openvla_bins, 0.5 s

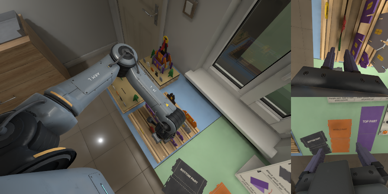R 415 448 426, 0 45 89, 68 66 -33, 94. L 83 228 703, 0 45 89, 83 -49 25, 28. Base. Head 47 63. Camera 837, 0 -45 -89

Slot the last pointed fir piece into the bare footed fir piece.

128 128 128 128 128 128 255 128 129 127 128 128 128 76 128 128 128 128 128
